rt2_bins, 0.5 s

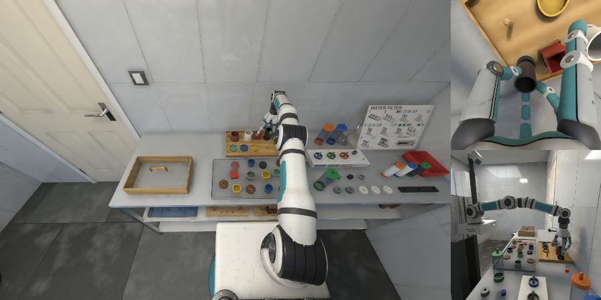R 798 -129 97, 0 0 -100, 98 17 0, 36, tips 0 -26 146, 98 -32 141, 15 21 146, -16 21 146, -90 -29 145. Base. Camera 21 185 820, 64 -1 -77, -1 -100 0

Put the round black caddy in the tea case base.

0 128 128 124 128 128 128 221 128 128 128 128 128 128 128 128 128 128 128 128 128 128 128 128 128 128
